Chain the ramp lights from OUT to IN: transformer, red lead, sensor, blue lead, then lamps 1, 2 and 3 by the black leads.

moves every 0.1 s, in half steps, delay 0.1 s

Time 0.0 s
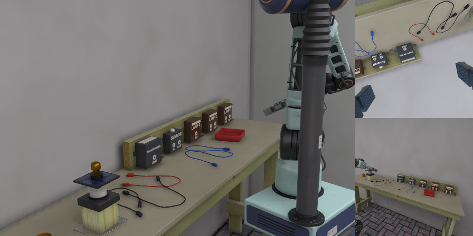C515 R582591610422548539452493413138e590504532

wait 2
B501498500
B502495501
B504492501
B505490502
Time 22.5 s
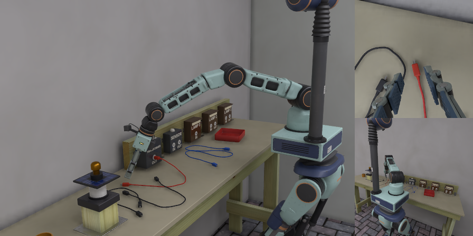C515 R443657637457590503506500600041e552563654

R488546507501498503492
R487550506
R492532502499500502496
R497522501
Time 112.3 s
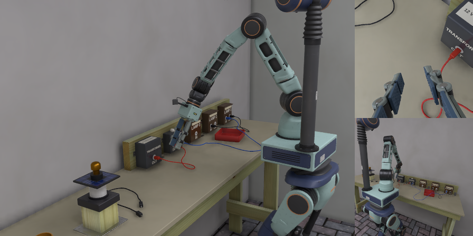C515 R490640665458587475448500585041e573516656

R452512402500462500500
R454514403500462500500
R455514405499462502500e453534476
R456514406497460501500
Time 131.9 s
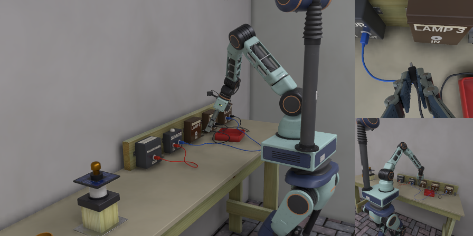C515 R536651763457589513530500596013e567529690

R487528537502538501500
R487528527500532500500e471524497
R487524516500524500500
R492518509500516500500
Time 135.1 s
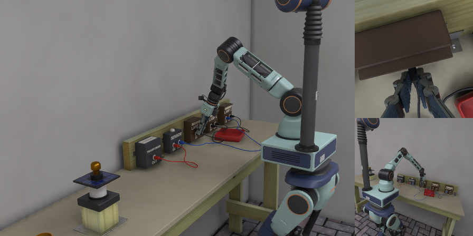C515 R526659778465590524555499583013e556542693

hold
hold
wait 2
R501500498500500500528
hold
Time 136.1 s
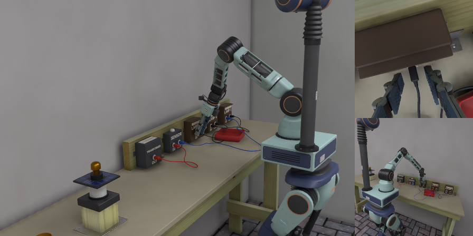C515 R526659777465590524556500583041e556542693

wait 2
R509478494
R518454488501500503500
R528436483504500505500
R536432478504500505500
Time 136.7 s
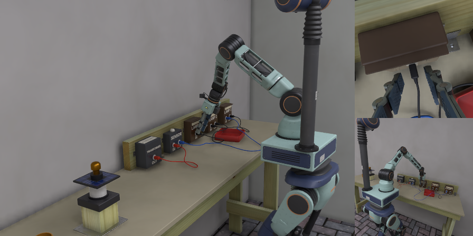C515 R528654776464590524556500583041e559537691

R539430473502500504500
R542430473502500504500e545446460
R543436471501500506500e547450461
R540444471501498506500
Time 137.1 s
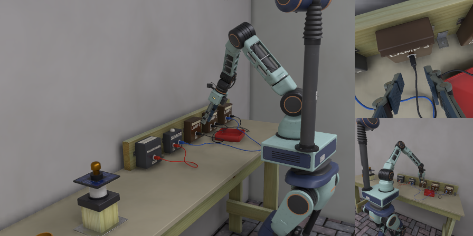C515 R537637770460588527556500583041e571522681

R525466483
R508490496500500500500
hold
hold
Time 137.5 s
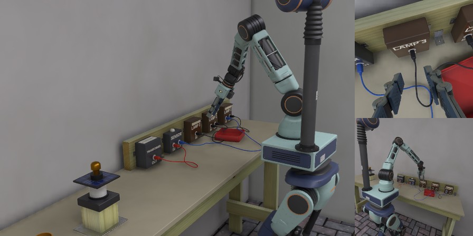C515 R542631767458587527555500583041e576518678

hold
hold
R480504475
R459506449
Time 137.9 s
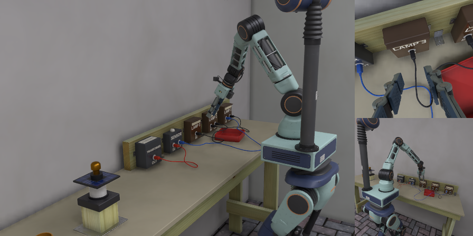C515 R542631767458587527555500583041e576518678

R442512431499500497500
R434518425
R427524426499500497500e479502455
R427524426e471508457
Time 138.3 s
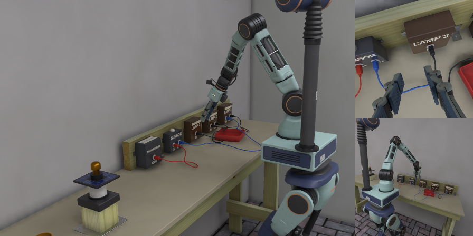C515 R531634754459587527555500583041e575516670

R427528428498500499500e470512461
R426530430497500498500
R428534435
R428540438499500497500
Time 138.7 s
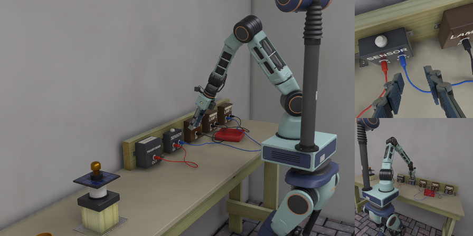C515 R512641736461588526556500583041e567520660

R438540452
R450538467498500499500
R467532485e470526495
R482524495e477520502
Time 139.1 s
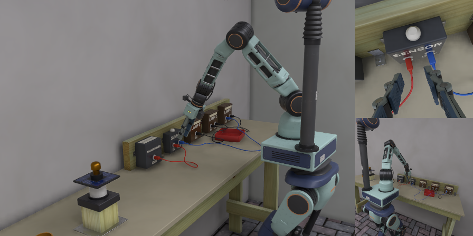C515 R501649727463589526556499583041e560525656

R490516501
R496510502
R497506501
hold
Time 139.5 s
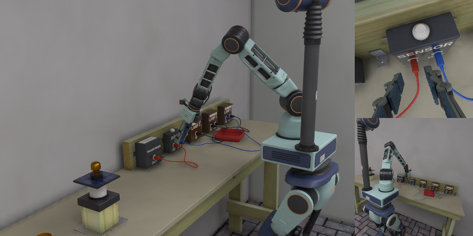C515 R498653727463589526556500583041e556528657

R500498500
hold
hold
hold
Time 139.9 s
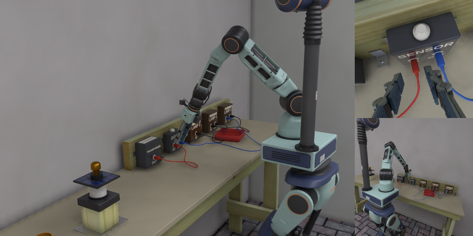C515 R498653727462589526556500583041e556528657

R494516508500498500496
R490530515500498500492
R488530514
R493522507499498502495
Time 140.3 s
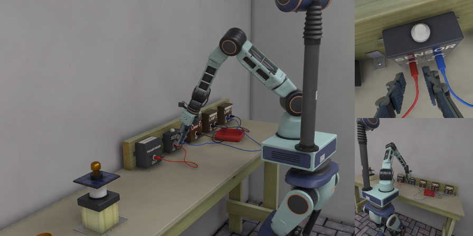C515 R496658729463589525555500583033e553532660

R495512504
R497510505500500500500
hold
hold
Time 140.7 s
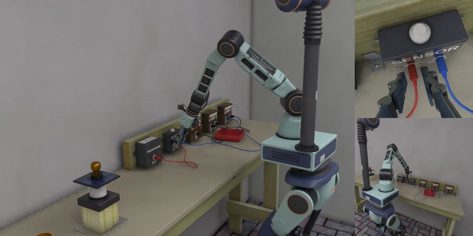C515 R495660730462589525555500584029e552533662

R500498500500500500471
hold
R498500499
hold
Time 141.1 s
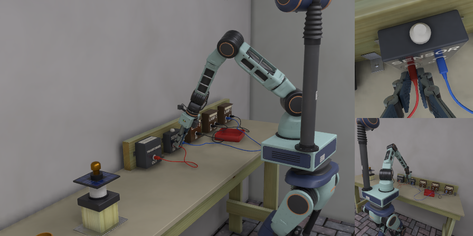C515 R495659730462589525555500584013e552533662

hold
hold
hold
hold
R494502501
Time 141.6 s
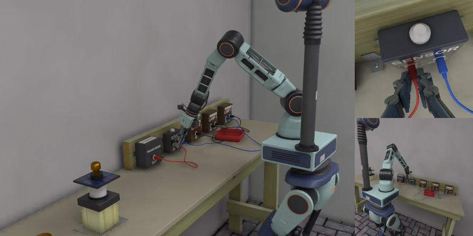C515 R495659730462589525555500584013e552533662

R489500505
R483500508
R479502510501500503500
R478502512
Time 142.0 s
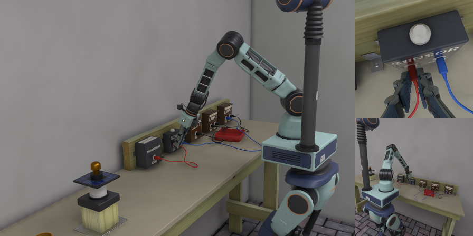C515 R495659730463590524555500583013e551534662

hold
hold
R474502514504498505500
R469502518
R465502520
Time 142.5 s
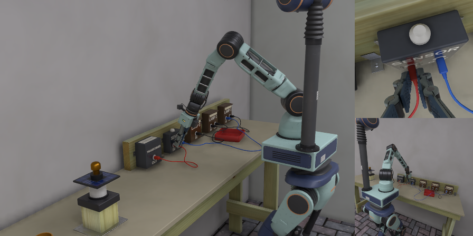C515 R495659730463590524555500583013e551534662

R461502522
hold
R461502522
hold
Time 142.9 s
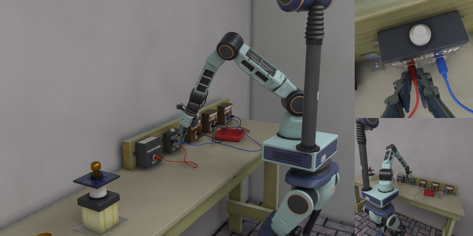C515 R495659730464590524555500583013e550535661

hold
R477504513
R491504503506498506500e509490508
R498502499502498504500
R502502497
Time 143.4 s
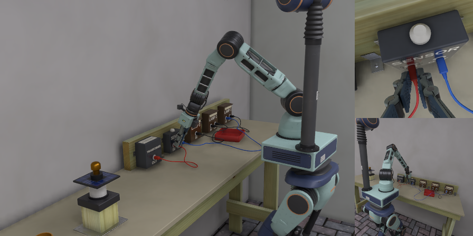C515 R495659730463589525555500583013e551534662

R503502495
hold
hold
R503500495498500499528
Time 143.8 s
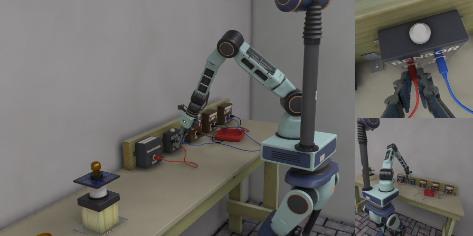C515 R495660730462589525555500584013e552533662

hold
hold
hold
hold
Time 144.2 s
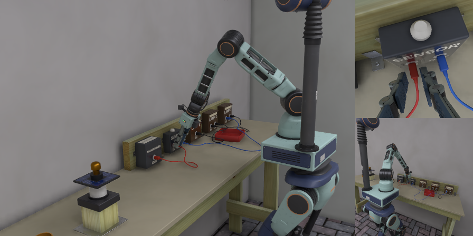C515 R496659729462589525555500584032e552533662

hold
hold
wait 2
R509480494
R520456487502500501500
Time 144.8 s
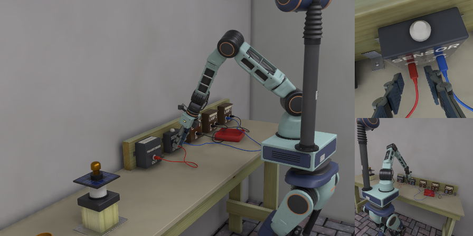C515 R496660729462589525555500584041e552533662

R530438479502500504500
R537432477
R541430474502500501500
R543432471502500501500e570454460
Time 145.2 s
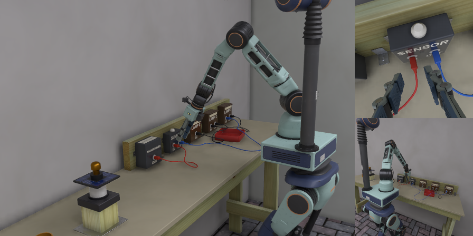C515 R502648725460588526555500584041e563523658

R544434469502502501500e574458460
R542442473502502501500e571462468
R527468484e541478481
R509492497500500500500e513494492
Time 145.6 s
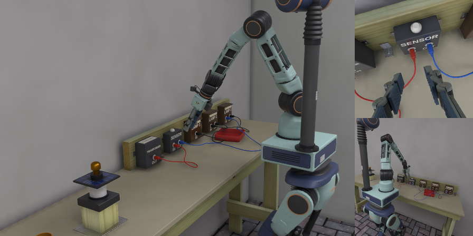C515 R511634719459587527555500583041e579513650

R499502502
hold
hold
hold
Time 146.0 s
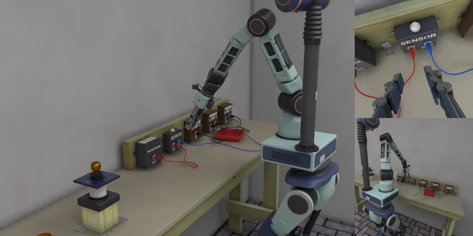C515 R512632718459587527555500583041e581512649

hold
hold
hold
hold
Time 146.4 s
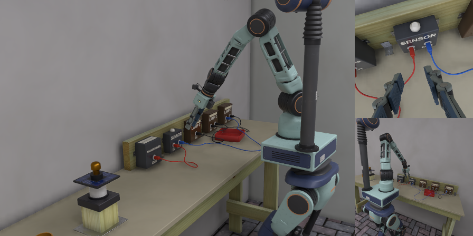C515 R512633718459587527555500583041e581512649

hold
hold
hold
hold
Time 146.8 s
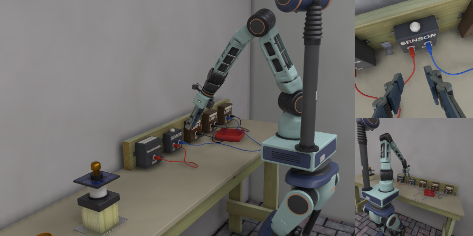C515 R512633718459587527555500583041e581512649

done
